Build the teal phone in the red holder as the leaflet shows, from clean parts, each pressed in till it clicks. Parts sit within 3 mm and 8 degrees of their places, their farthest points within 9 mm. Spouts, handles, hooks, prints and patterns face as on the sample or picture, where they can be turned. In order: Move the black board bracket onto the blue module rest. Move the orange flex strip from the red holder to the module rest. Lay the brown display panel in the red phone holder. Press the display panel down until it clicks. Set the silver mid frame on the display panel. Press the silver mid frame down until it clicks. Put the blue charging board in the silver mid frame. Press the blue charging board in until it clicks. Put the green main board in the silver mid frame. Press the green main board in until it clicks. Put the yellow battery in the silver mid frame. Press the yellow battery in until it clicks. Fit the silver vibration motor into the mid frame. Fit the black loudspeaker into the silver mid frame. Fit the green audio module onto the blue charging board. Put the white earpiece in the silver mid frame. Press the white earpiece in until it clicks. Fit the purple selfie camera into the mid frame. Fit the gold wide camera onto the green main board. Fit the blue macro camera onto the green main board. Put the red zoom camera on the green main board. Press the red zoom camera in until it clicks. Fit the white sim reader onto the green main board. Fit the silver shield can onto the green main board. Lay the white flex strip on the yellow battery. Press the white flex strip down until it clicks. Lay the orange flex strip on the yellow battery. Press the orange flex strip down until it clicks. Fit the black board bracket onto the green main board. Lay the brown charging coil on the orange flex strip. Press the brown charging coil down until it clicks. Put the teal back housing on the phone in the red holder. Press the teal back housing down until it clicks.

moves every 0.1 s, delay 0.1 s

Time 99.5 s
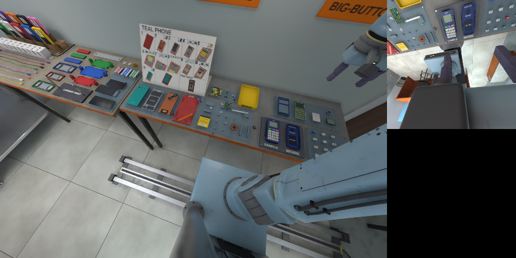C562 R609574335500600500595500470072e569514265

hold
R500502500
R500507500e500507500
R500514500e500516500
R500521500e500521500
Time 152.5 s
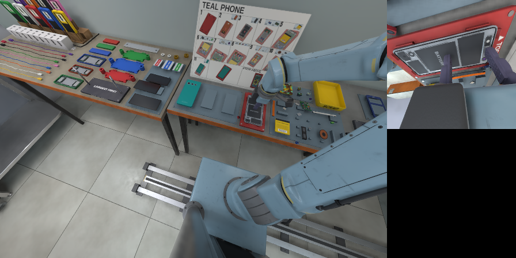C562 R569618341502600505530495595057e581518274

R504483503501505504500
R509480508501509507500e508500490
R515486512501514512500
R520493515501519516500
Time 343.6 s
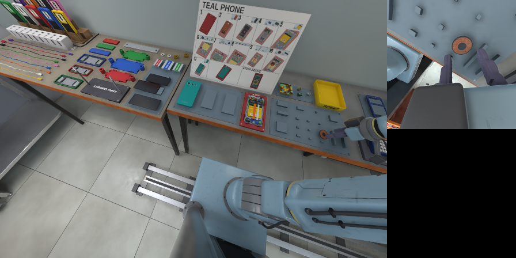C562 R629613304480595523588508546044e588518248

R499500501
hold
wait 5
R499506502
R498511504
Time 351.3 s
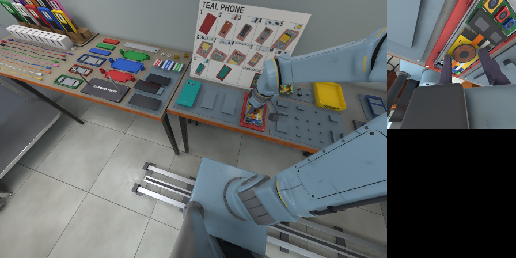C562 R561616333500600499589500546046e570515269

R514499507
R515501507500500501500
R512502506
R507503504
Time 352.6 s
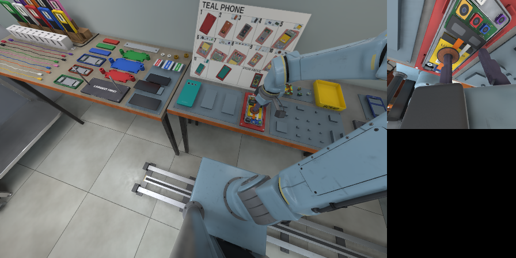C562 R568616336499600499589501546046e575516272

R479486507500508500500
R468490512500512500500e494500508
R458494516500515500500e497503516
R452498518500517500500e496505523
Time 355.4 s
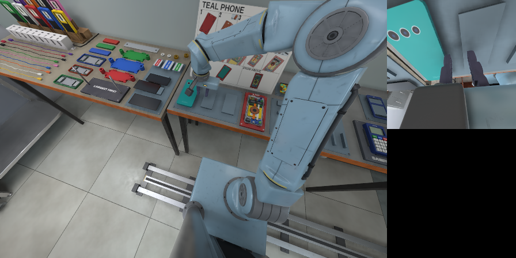C562 R506616358500600500596500471027e555527305

R499504501
R497501501
R495500501
R495500502
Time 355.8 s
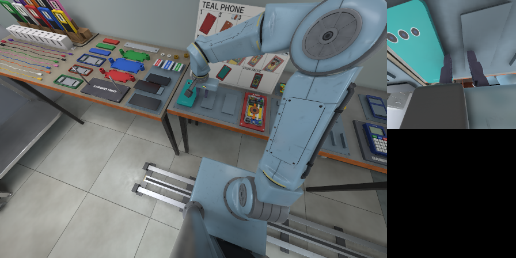C562 R505617358500600500596500471027e555528306

R496500502
R497500501
hold
hold
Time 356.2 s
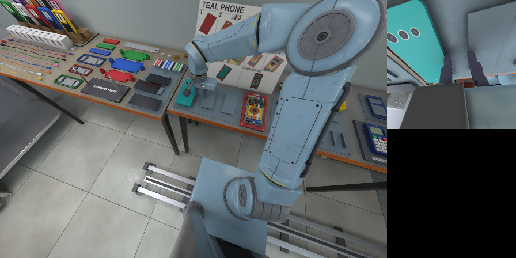C562 R503617358500600500596500471027e554529307

hold
R501494500
R501489500
R496486501499501496500
R489486504497500491500
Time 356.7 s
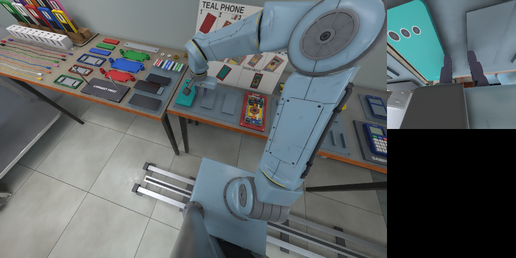C562 R504615358500600500596500470027e554528306

R480490506495500485500
R476495508494500480500
R472499509493499478500
R472501509493500477500
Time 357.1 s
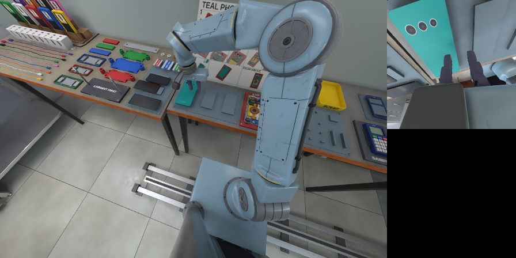C562 R496610361521598493593478471027e541533311

R473502509493500478500
R476503507494500481500
R483504505496500486500
R489505503498500491500
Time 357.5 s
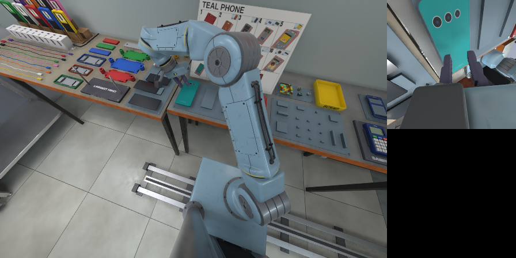C562 R485611364550585484581448475027e518547319

R495503502499500495500
hold
R500500500
hold
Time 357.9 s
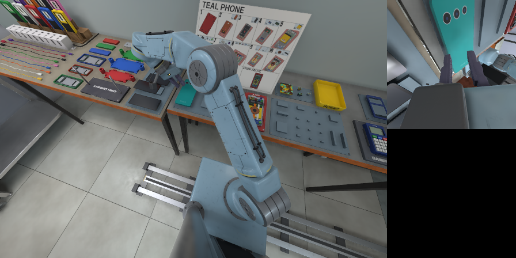C562 R482612365557580482576440476027e510553320

hold
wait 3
R500506500
R500511500499500500500
R500512500
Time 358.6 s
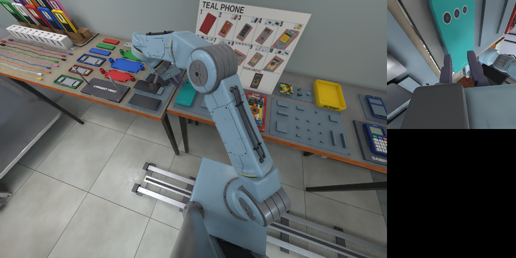C562 R482613365557580482576440476027e510553320

R500510500
R500508500
R501507500e504502504
R502505499e505501504
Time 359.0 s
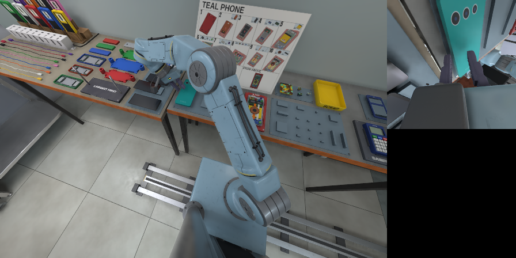C562 R482617365557580482576440476027e510555322

R502504499
R502502499
R504501499
hold
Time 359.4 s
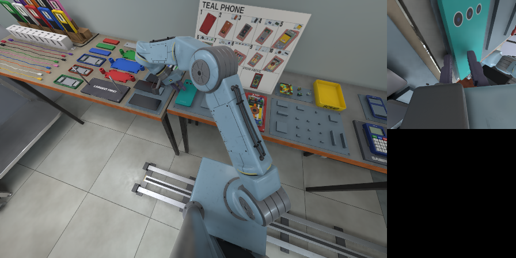C562 R483619365557580482576440476027e512555323

hold
hold
R500500500500500500473
hold
hold
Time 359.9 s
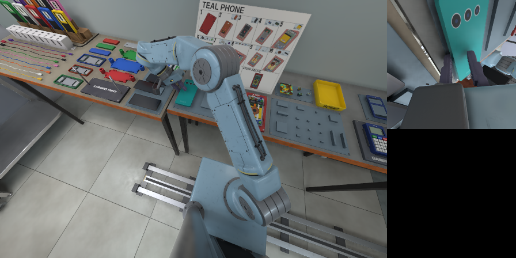C562 R483619365557580482576440476025e513554323

hold
hold
hold
hold
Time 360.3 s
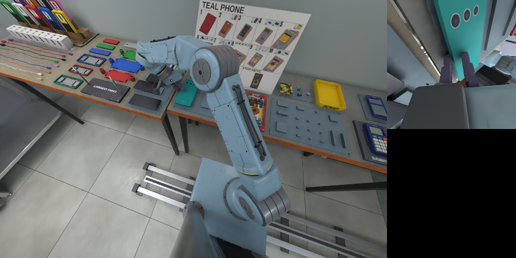C562 R483619365558580482576439476017e512554323

hold
R500500500499500498500
R500499500497500493500
R500497501497499490500
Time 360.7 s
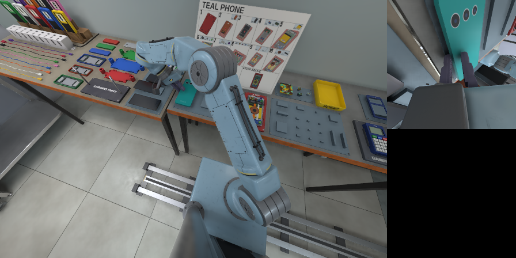C562 R483618365561577480574436477016e511555322

R500494501497499489500
R500491500497500492500
R501488500
R503483499
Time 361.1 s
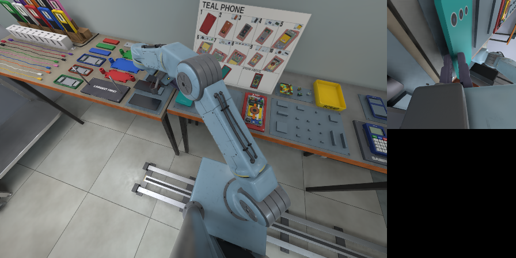C562 R484616365570567477565426481011e503559320

R505480498
R505479498
R503480499
R502485500
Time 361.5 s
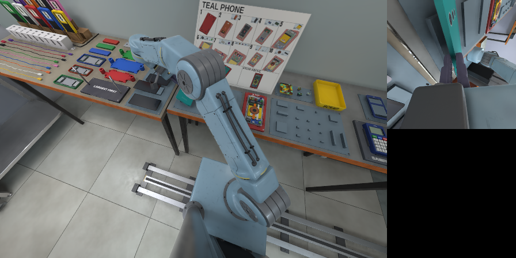C562 R486607364570567477565426481008e503555317

R499492500
R500498500500500499500
hold
hold
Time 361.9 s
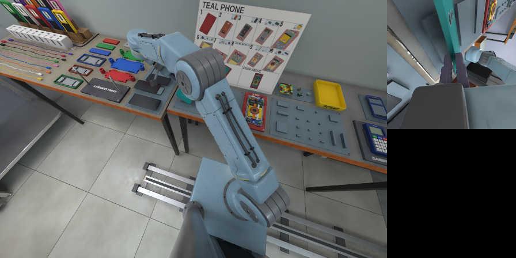C562 R486604364571567477564426481008e503554316

R512501496500500499500
R526502491500500498500
R540502487499500498500e535475498
R550503484498500497500
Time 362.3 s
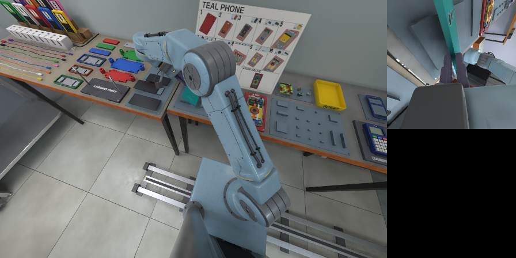C562 R494605361572566477563425481008e508550315

R558503482499500496500
R561503479499500496500
R561502479498500496500
R561501480498501496500
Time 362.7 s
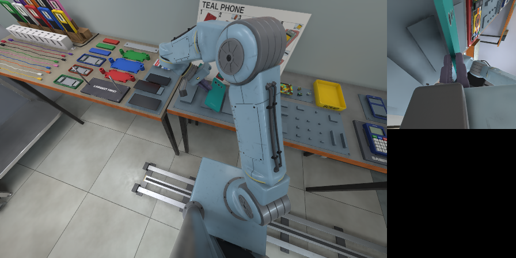C562 R520606353576561477558421483008e525537312

R561501480498501495500e531482485
R561501480498500495500e530484485
R555502482499500496500
R549502484499500497500
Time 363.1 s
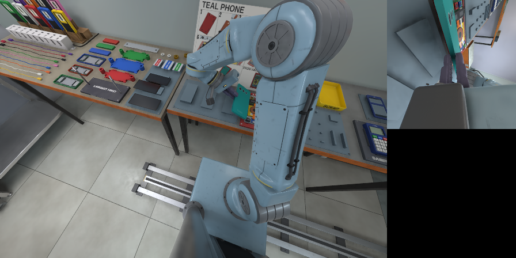C562 R546607345580555475553417484008e539529305

R536504489499500497500
R522504493
R510503497
hold
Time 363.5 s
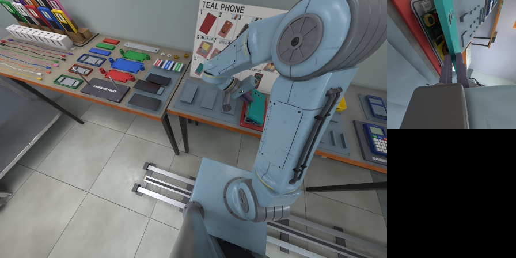C562 R560608340581552474550415485008e545526301

R500500501
hold
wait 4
R502502499500500499500
R504504499
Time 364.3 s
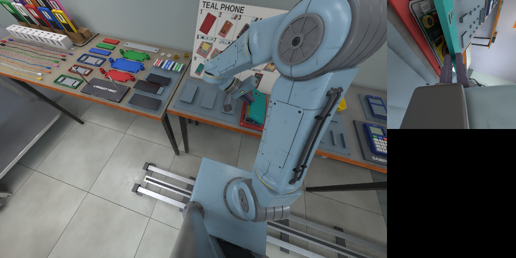C562 R560609340581552474550415485008e545525301

R503505500
R501504500
R500503500
R500502500
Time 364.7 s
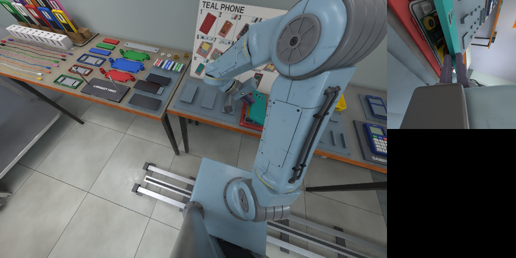C562 R561610340582552474549414485008e545526302

hold
hold
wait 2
R498505500500500500532
R497510501500500502500
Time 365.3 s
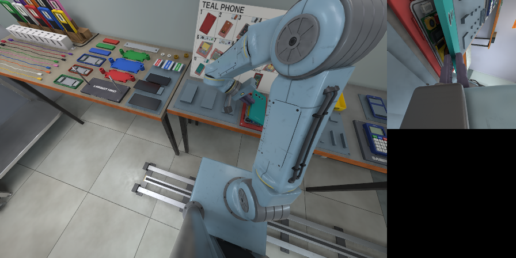C562 R561611340582551475549414485008e545526302

R496514502503500512500
R496514501507501522500
R497509500508501524500
R498504500507500520500
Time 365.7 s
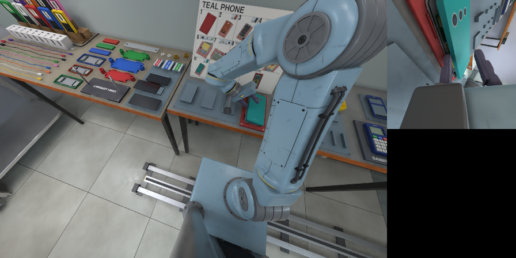C562 R560616341572566477563425481040e549525301

R498501500506500518500
R498500501505500517500
R498499501505500515500
R497499501505500513500
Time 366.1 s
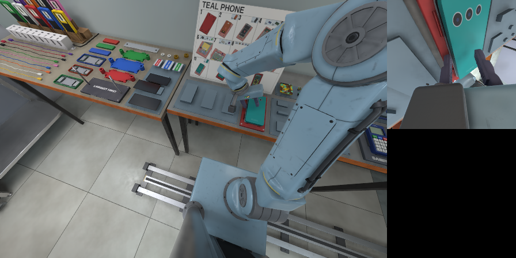C562 R559617341550585484581448475040e555520292

R498499501503500508500
hold
hold
hold
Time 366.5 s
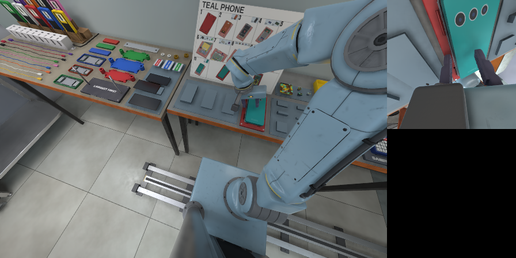C562 R558617341539591488587459473040e557519287

R500494500503500511500
R502488499506500522474
R513488495507500522500
R522494494506500517500
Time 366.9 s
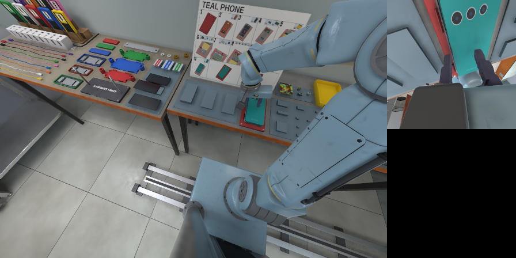C562 R559614341519598493593479471036e559517281

R524497493505500513500
R521498494504500511500
R512499496
hold
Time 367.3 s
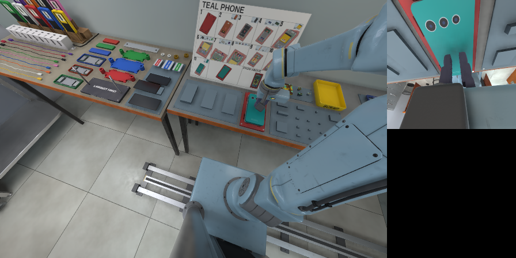C562 R568612338501600500595499470014e562514272

R499500500500500500500
hold
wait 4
R501505499
R501508498500499501500
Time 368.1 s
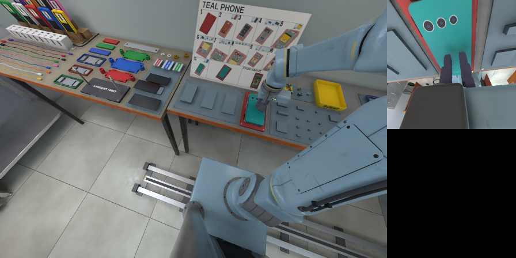C562 R568612338500600500595500470014e563514272

R501508499
R500506500500500500500
R499504501
R498502501
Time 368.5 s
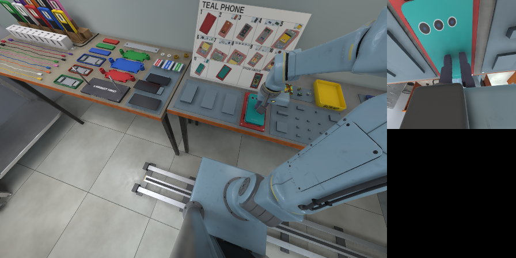C562 R569616338500600500596500471014e564515273

R498502501500499500500
hold
hold
hold
hold
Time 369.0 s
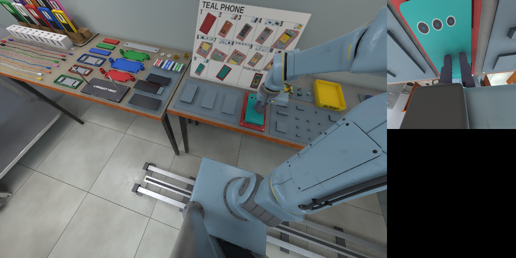C562 R568616338500600500596500472014e564515274

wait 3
R500502500
hold
R500504499499501500500
R500506499
hold
R500506499500500501500
hold
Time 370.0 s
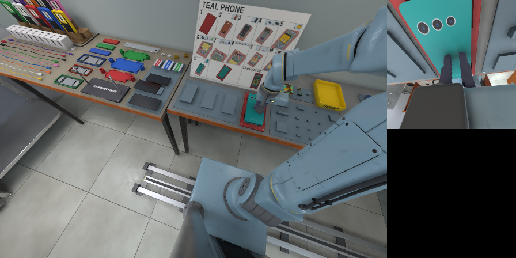C562 R568616338500600500596500471014e564515274

hold
R500509500
R501511500
R500511500
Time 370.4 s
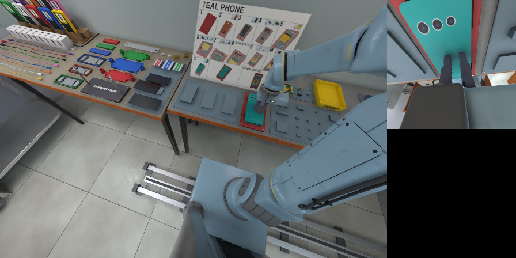C562 R568616338500600500596500471014e564515274

hold
hold
R500501500
R499489500499500501540
R492470502500500500540
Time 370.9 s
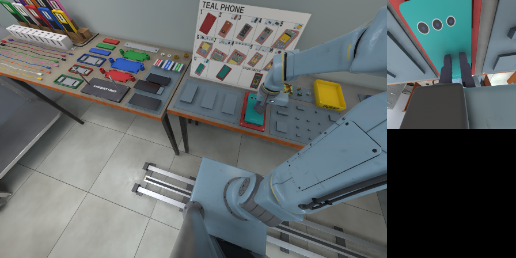C562 R568616338500600499596500471014e564515274

R486455505501500500540
R485456506500500500539
R489466505
R493480503
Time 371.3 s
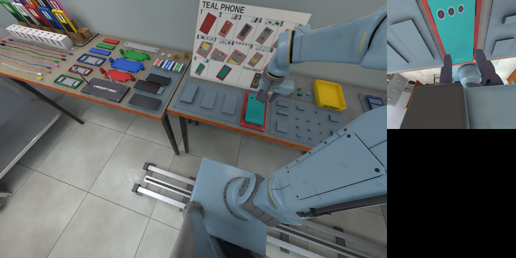C562 R564602339500600500596500471040e559513267

R497494500
hold
hold
hold
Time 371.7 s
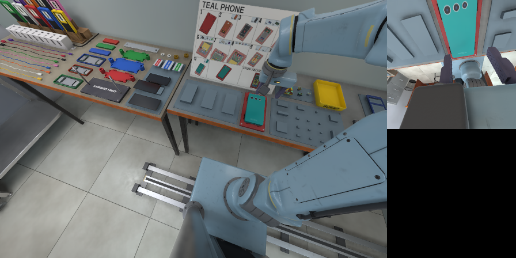C562 R562595340500600499596500471060e557513265

hold
hold
R501501500
hold
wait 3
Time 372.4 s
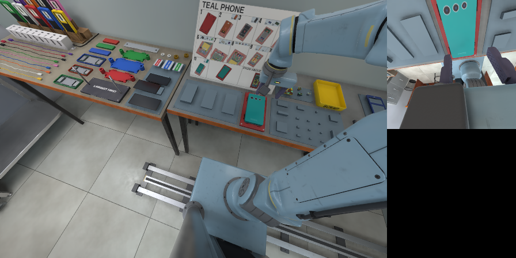C562 R562595340500600499596500471060e557513265

hold
hold
hold
hold
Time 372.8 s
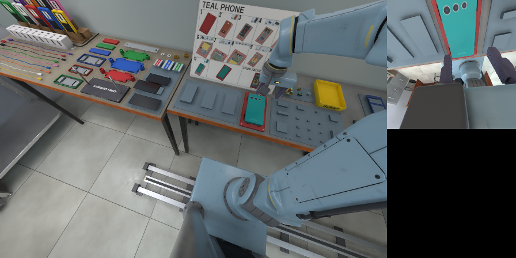C562 R562595340500600499596500471060e557513265

hold
hold
hold
hold
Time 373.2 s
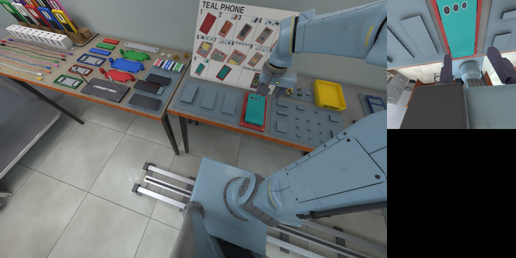C562 R562595340500600499596500471060e557513265

done
